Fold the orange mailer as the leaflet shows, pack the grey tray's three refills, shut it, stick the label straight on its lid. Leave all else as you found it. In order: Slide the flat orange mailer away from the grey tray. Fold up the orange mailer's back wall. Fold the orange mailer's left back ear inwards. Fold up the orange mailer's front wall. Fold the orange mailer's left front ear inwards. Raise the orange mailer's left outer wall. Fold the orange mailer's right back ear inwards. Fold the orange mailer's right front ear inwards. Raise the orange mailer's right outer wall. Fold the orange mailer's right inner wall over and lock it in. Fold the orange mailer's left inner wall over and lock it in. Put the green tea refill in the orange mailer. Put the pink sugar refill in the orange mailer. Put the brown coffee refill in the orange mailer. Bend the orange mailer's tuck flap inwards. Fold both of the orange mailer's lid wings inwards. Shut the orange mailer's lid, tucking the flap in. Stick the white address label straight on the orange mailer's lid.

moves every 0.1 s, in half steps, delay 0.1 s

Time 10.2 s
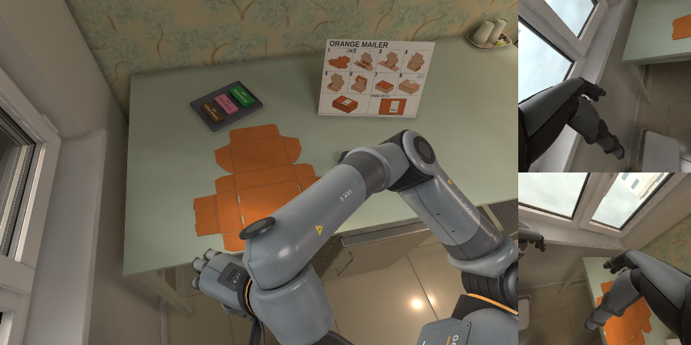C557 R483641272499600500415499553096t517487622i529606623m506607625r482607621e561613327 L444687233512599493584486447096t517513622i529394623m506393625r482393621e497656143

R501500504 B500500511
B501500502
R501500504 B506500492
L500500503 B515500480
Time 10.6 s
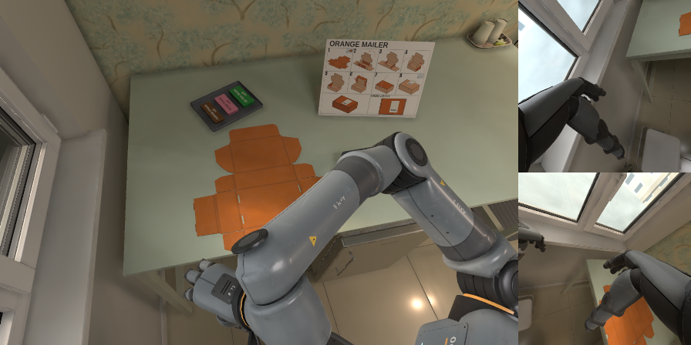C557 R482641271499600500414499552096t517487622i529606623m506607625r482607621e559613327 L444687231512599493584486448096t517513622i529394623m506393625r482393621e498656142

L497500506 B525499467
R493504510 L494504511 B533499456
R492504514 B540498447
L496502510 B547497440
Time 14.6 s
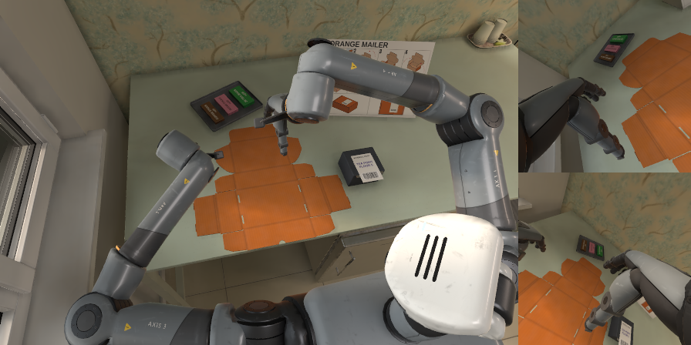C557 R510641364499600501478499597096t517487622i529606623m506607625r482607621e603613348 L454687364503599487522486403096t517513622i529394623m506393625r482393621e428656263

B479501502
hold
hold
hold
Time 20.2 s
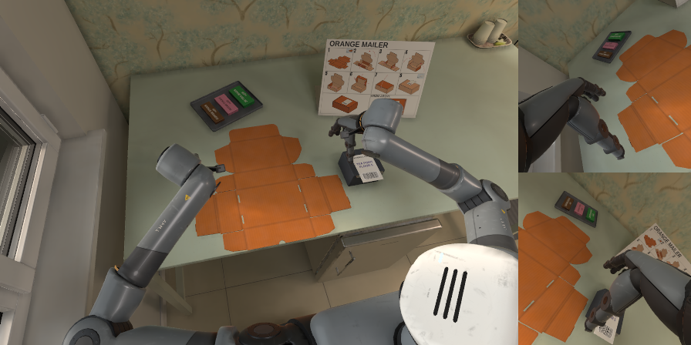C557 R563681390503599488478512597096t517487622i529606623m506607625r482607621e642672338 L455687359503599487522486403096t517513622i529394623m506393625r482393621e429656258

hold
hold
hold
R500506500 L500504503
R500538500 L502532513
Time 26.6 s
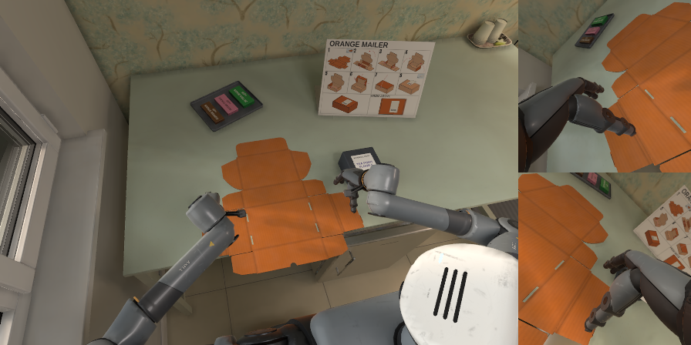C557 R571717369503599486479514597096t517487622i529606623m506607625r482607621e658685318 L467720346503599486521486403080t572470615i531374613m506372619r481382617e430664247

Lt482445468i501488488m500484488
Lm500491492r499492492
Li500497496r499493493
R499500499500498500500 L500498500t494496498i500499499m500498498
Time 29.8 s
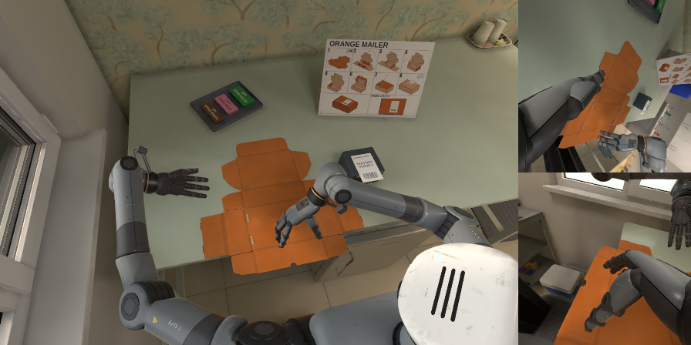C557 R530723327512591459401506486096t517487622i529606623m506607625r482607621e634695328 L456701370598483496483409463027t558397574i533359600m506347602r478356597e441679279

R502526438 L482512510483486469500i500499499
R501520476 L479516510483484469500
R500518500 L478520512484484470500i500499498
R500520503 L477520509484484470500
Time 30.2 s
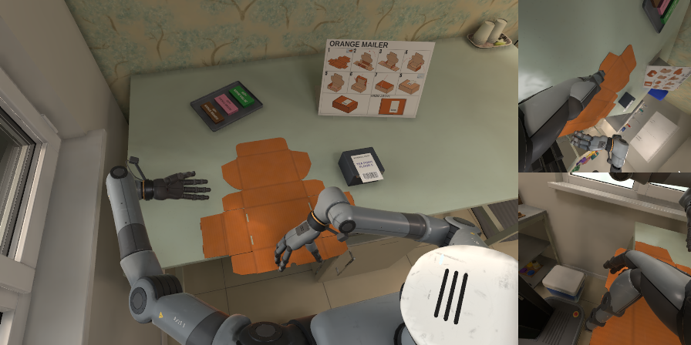C557 R530728316511591459401506486096t517487622i529606623m506607625r482607621e635698325 L451703372592462510466411471027t558397574i533359599m506347602r478356597e444681283

R500520500 L479520507484484470500
R501518499 L482524504484486470500i500499499
R501518499 L487536504487488473500i500499499
R501520499499500499500 L494548506490490479500
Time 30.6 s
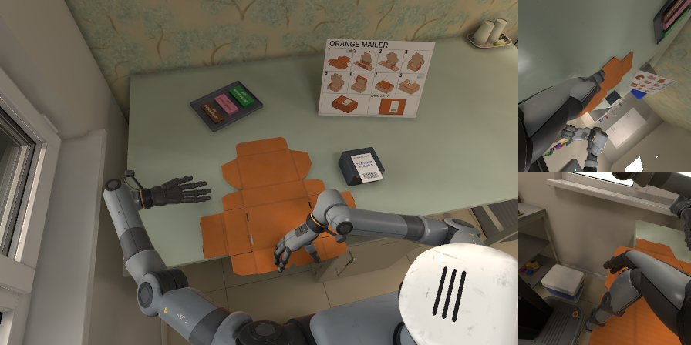C557 R530732316511591460401506486096t517487622i529606623m506607625r482607621e636699323 L446707374579445525449417477027t558397574i533360601m506347602r478356597e447682288

R500514500 L499538504494494489500i500498498
L503514503i500497496
L517500505i500499498e491522466
L540500505e481542437
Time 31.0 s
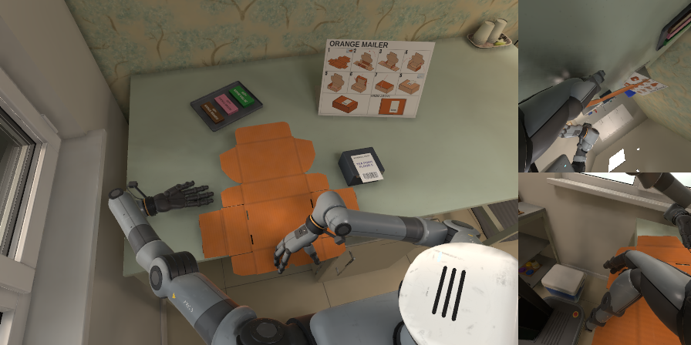C557 R530734316511591459401506486096t517487622i529606623m506607625r482608621e636699323 L446713376574440530445420477027t558397574i533359599m506347602r478356597e450683291

L557500508e486542437
L565500513i500499499
Rr500499501 L571500516i500499499
L574500516499500501500
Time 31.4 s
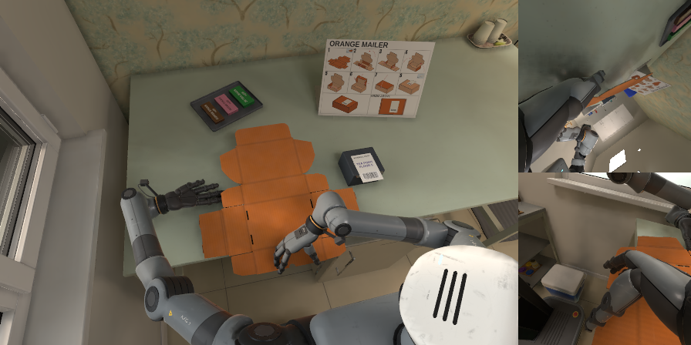C557 R530734316511591459401506486096t517487622i529606623m506607625r482607621e636699323 L459713378574440530444420477026t558397574i533361601m506347602r478356597e448691280

R501502501 L572500515i500498498
L571500513
Rr500498500 L564500512i500498498
L537500508i500499498
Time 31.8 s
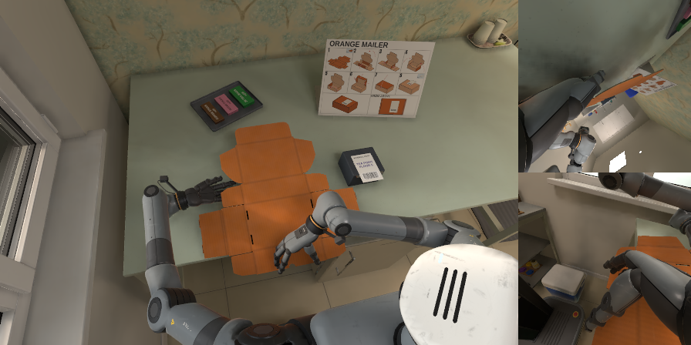C557 R530734316511591459401506486096t517487622i529606623m506607625r482608621e636699323 L474713381574440530445420477027t558397574i533359599m506347602r478356597e450695276

Li500499498
hold
Li500499499
Li500499499
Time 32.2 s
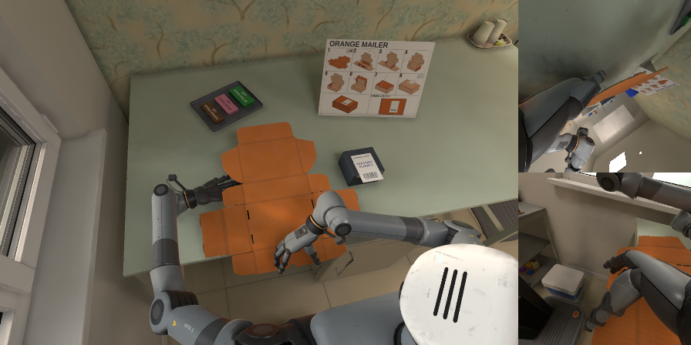C557 R530734316511591459401506486096t517487622i529606623m506607625r482607621e636699323 L477713382574440530445420478027t558397574i533360600m506347602r478356597e450695276

hold
R501492501 Li500498497
R500482503 Li500499498
R499474504
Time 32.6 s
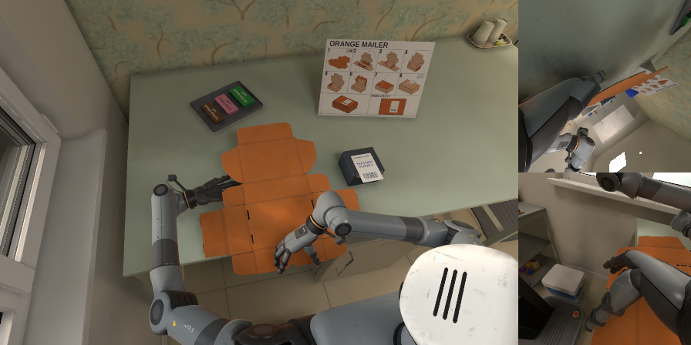C557 R530733316511591459401506486096t517487622i529606623m506607625r482606621e636699324 L477713382575440530445420478027t558397574i533359599m506347602r478356597e450695276

R499470501 Li500499499
R499470501 Li500499499
R500470503r500501500
R496470527504500501500 Lt501500500i500498498
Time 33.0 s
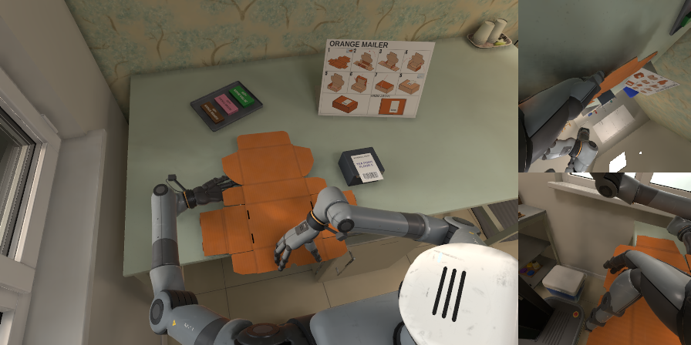C557 R530727317512591459401506486096t517487622i529606623m506607625r482606621e635697326 L477713382575440530445420478027t558397574i533360600m506347602r478356597e450695276

R489470560511502506500 Li500498497
R484478579514502508500 Lt499499500i500499498
R483488586516502510500 Lt499500500
R483502586516502510500 Li500499499
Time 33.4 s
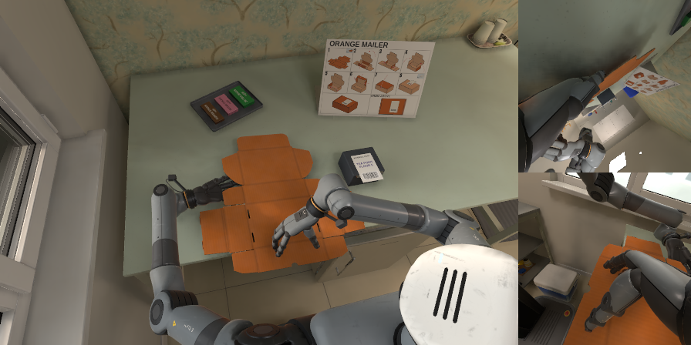C557 R527722330507594466401503487096t517487622i529606623m506607625r482607621e632693330 L477713382575440530445420478026t558397574i533360600m506347602r478356597e450695276

R483512584517502508500 Lt500500501i500499499
R485532572516502507500 Li500497496
R488552558516502507500 Lt498499500
R493552535511500506500 Lt499500499
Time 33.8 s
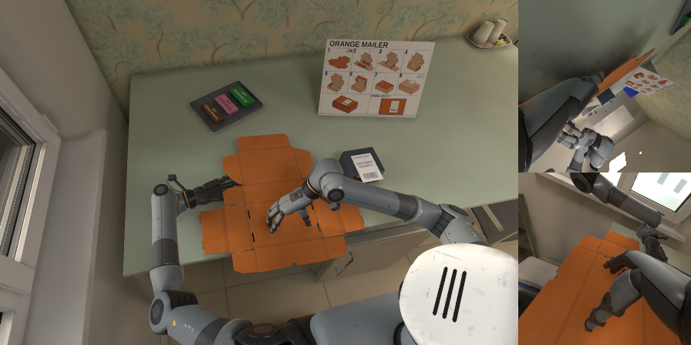C557 R523726347501597477401498489096t517487622i529606623m506607625r482607621e629693331 L477713382574440530445420478027t558397575i533359599m506347602r478356597e450695276

R497536514506500503500 Lt499499499r500500501
R500528503 Lr500501501
R503528500 Lt499500500
R503526500 Lt500500501r500503504
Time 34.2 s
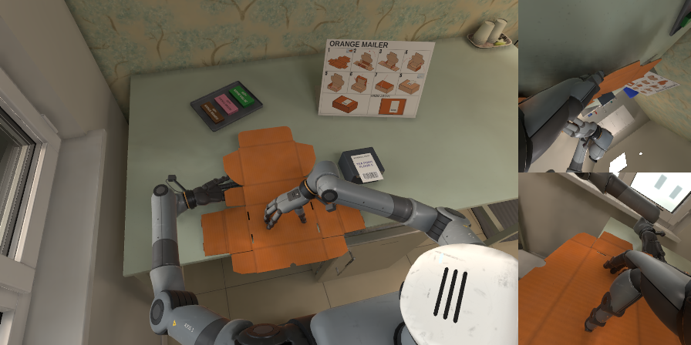C557 R522732351497598481401495488096t517487622i529606623m506607625r482608621e629695330 L477713382575441530445419477027t557396574i533358597m506347602r478352593e450695276

hold
Lr501506508
Rr500499500 Lt501500500r501505507
L503494503r501506508
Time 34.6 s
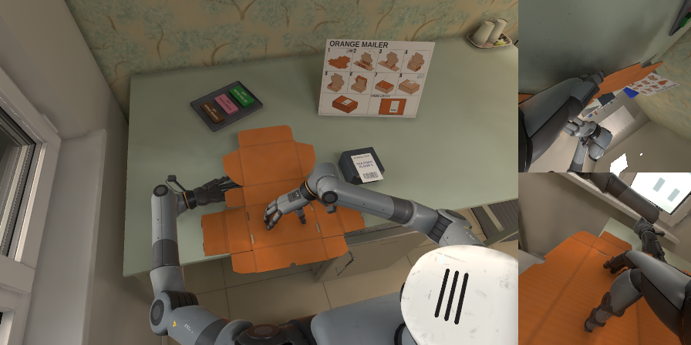C557 R522733351496598482401494488096t517487622i529606623m506607624r482607621e629695330 L477714381575441530446419477028t557396574i533358597m506347602r478351591e450695276

L510494510503506497500r501507509
L520494517508514497500t502501500r501508510
L528488514514520500500r501508510
L531478502521524504500r501508509
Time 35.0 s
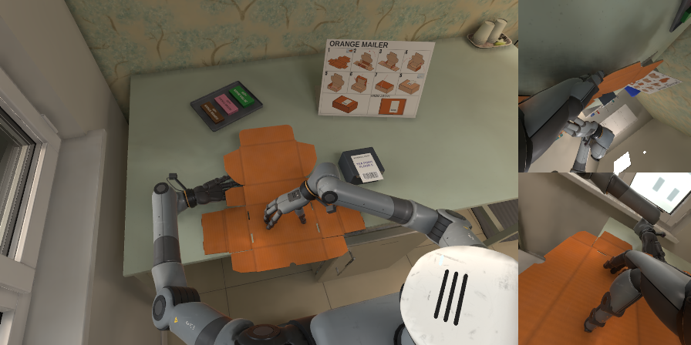C557 R522733351496598482401494489096t518486622i529606623m506606624r482607621e629695330 L479713383577441522445420476028t558397574i533358597m506347602r478352593e453694283

L530474490524524507500t501500500r501508509
Rt498502501 L528474483527522507500r501508509
Rm500502501 L525478477530522507500r501510510
Rt497502501m500503501 L524480476531522505500r501510510
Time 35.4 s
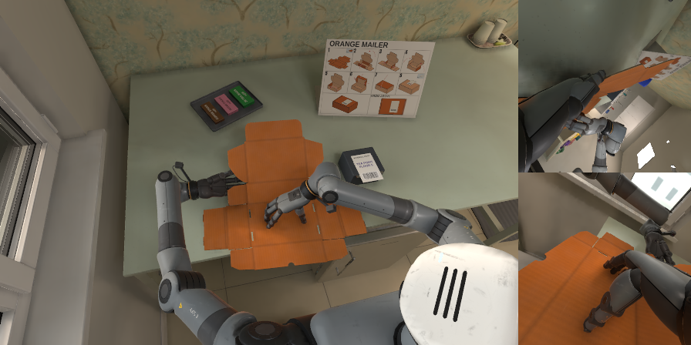C557 R522733352496598482401494489096t518486622i529606623m506605624r482606621e629696330 L483710380584446499448420470028t559397574i533358597m506347602r478354595e454692288

Rm500504501 L519484474528520505500r501510510
Rm500505501 L517484474527520507500r501509509
R501518493498498493500m500505501 L514486472528520508500r501508508
R501516493501498493500t497502501m500506500 L512488470528520508500t499500500
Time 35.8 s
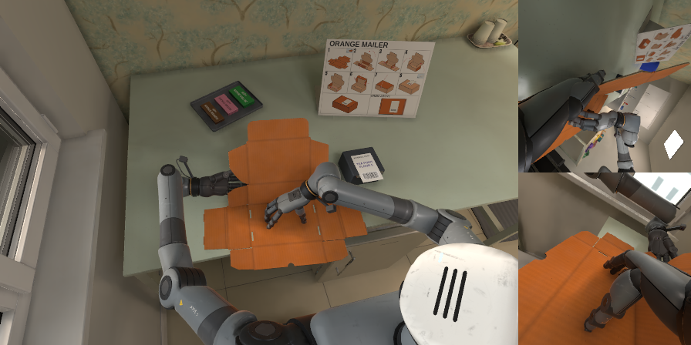C557 R522733351496598482401494489096t517487622i529606623m506605625r482606621e629696329 L486708374586456476450423460028t559397574i533358597m506347602r478357598e454691289

R500516492508498491500 L511490472528520508500r501507507
R501516490514498491500m500506500 L511492472528522508500t499500500e493490502
R501516490517498494500 L510496470530522510500r501506507
R501516490517498494500t499501500m500506500 L510498470528522511500t499500500
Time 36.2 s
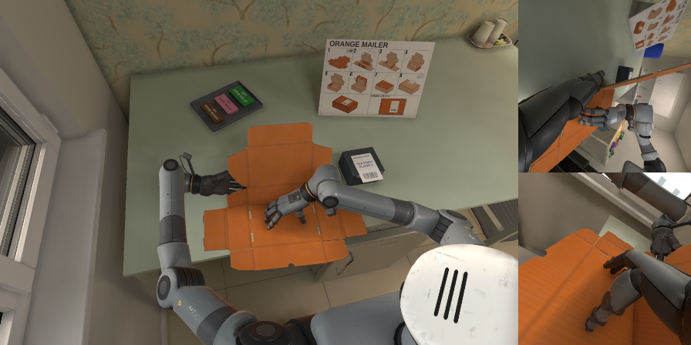C557 R522733351496599490401495488096t516488622i529606623m506606625r482606621e631696329 L487707368585470456450429451028t557397574i533358597m506347602r478358599e452689288

R501516490517500494500t500501500 L508500469528520511500
R503516491518500496500 L507502470528520511500r501505505
R503514491520500497500 L505506469528520511500
R504514493521500498500t501500500m500501500 L505506469528518511500t501500500r501505505
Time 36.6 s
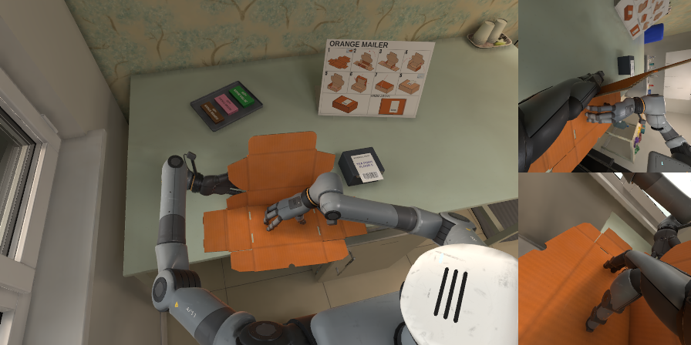C557 R522734350496600505401497488096t516488622i529606623m506611624r482606621e633697327 L488708361580490440449436443027t556396574i533358597m506347602r478359601e450689286

R504512493520500500500m500499500 L504508470528518511500r501504504
R504512493520500500500m500498500 L504510470528518514500
R503512494521500501500m500497500 L504512470528518514500r500501501
R504510493523500503500t502500500m500497500 L504514470530516512500r500501500
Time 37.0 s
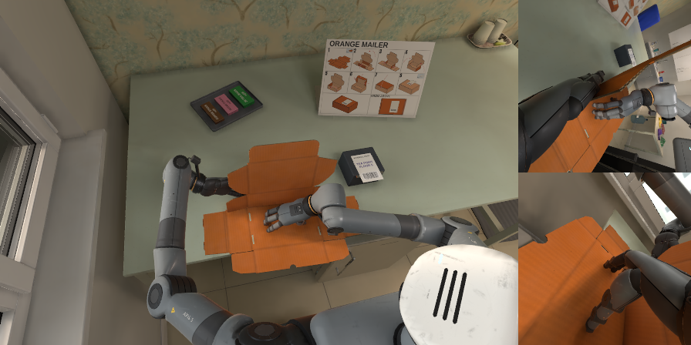C557 R522734349494598521401497487096t515487621i529607623m506610624r482606621e635698324 L489710355572511431447445436027t557396574i533358597m506347602r479360602e448689282

R504512493524500504500 L502516469530512512500r500500499
R504512493525502503500t502499499m500498500 L502518469533510512500r500501500
R504512493525502503500t502497499 L502520469533508512500
R504512493525500503500t502495498 L504522470533508512500r500501501
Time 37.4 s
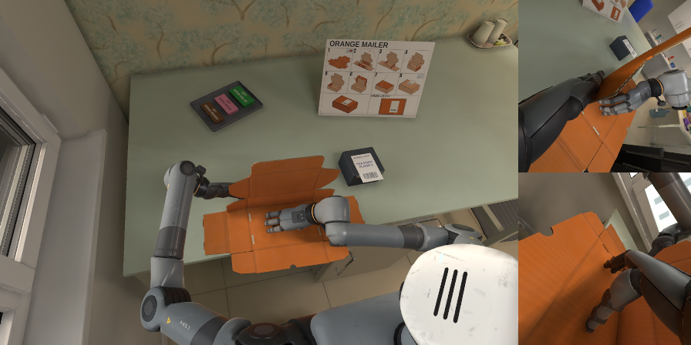C557 R523734349490592538401495487096t516487621i529607623m506608624r482606621e638702319 L489714349564534431446456428027t557396574i533358597m506347602r479359600e445691274

R504512493525500503500t502493498i500498501 L502524472533508512500r500500501
R503512491525500503500 L501524473534508511500
R503514491525500503500 L501526476533508510500r500499500
R503514491527500501500t502498499 L501528476533508510500r500498498
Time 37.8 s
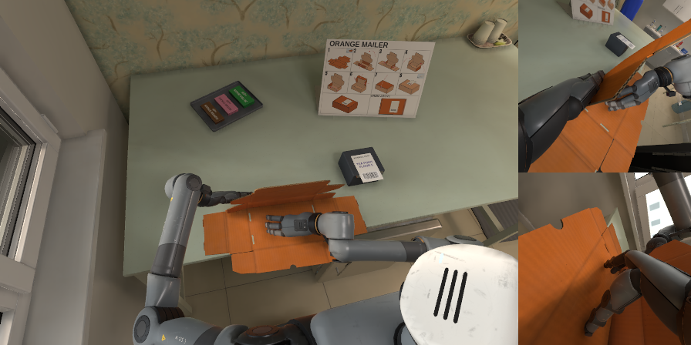C557 R523734348485582555401492485096t517482619i529607623m506607624r482606621e640706312 L489719343556556439445471422028t557396574i533358597m506347602r478358600e443693264

R503514491525502500500i500497501 L500530477533506510500
R503516491521500498500 L498532479533506510500r500498498e495504448
R503516494514500497500t501500500 L498534482534506511500
Rt501501500 L498534484534504511500
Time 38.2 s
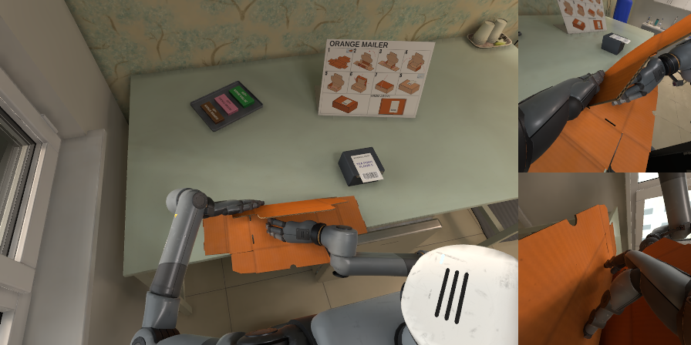C557 R523734347483571568402491484096t517480619i529607623m506607624r482606621e642709305 L489725339549573453442487419028t557397574i533357597m506347602r478356597e443694253

R500512500i500497501 L497534486534506508500t500500501
Rt501502500 L494536489533510507500
L493526496523510505500
Rt501502501
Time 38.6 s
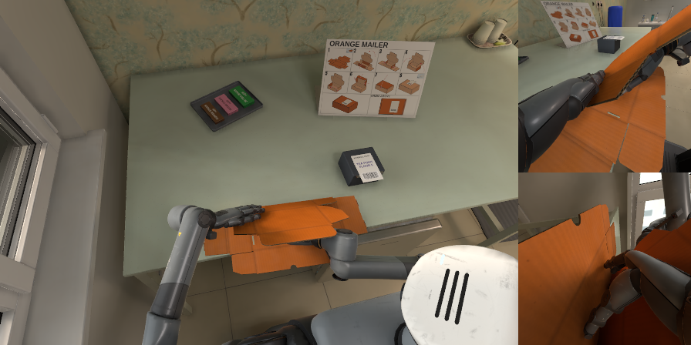C557 R523734347482570570402491484096t517481618i529607623m506607624r482606621e641709304 L489732337543586471439504421028t558397574i533357597m506347602r478355597e444696245

Ri500496501 L496510499500502500500t500501500
L497510497
Rt501501501 Lt499500500
hold
